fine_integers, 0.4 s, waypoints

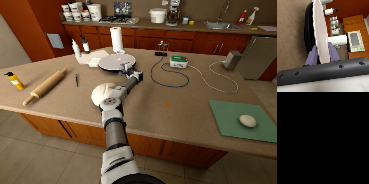R 1096 126 990, 81 56 -16, 12 11 99, 30. Base. Head 0 42. Camera 253 0 1480, 74 0 -67, 0 -100 0
109637,12625,99041,9168,17964,15094,2955,0,0,0,-5,7320

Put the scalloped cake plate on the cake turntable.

109980,12572,99314,10197,19920,13281,3012,-14,0,-3,-7,7320
